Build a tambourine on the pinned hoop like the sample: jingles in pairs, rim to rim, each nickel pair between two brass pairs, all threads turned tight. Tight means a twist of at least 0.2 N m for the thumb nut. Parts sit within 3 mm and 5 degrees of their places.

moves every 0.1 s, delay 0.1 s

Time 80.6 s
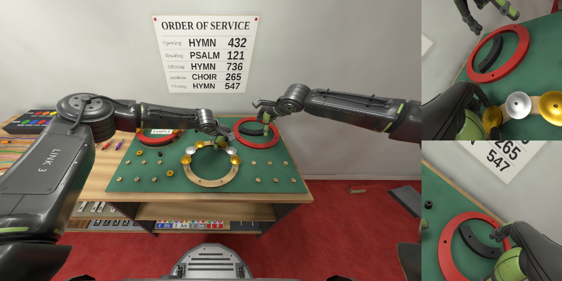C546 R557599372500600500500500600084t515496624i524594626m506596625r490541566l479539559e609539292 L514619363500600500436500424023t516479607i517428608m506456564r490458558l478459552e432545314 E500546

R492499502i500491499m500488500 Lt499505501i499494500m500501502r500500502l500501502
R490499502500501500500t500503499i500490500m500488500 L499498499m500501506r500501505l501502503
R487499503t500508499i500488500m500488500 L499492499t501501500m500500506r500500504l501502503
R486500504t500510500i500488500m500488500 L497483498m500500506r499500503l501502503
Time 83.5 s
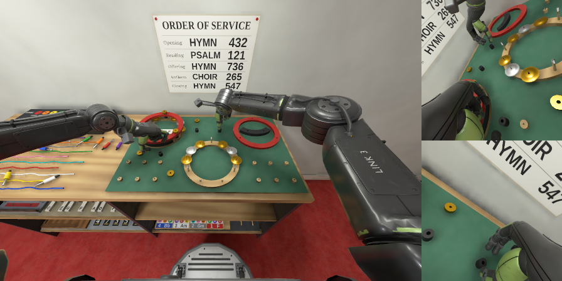C546 R511611390500600500508500600028t515525625i524568625m506568625r490540566l479539559e565546315 L444606349500600500429500429031t516484607i516421608m506456574r490460566l479461559e378542276 E500546

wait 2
Lt500501501i500499502m500500501
Lt501505508i501493510m499499512
L501499499t502513515i502483516m498488533
Lt498521514i506478512m499459546
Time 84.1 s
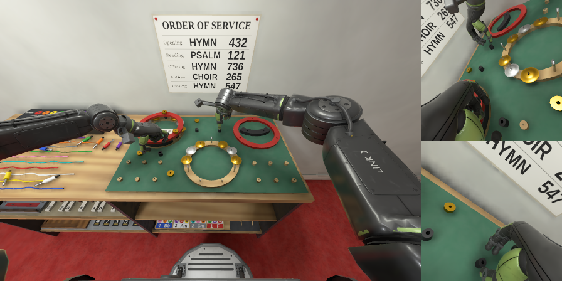C546 R511611390500600500508500600028t515525625i524568625m506568625r490540566l479539559e566546315 L444606349500600500429500429034t516486610i516418612m506457578r490460566l479461559e378542276 E500546

Lt499521507i506486506m501446535
Lt499513501i505495501m502456515
Lt499506499i503497500m501474502
hold
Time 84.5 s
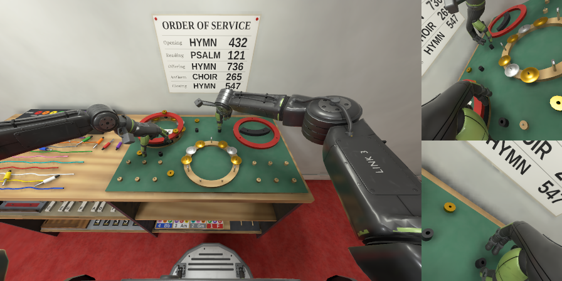C546 R511611390500600500508500600028t515525625i524568625m506568625r490540566l479539559e566546315 L444606349500600500429500429094t516510624i522397625m506405626r490460566l479461559e378542276 E500546

hold
hold
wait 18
L501499499t500492502i500506501m500505500
L501500499t500483502i500515501m500512500
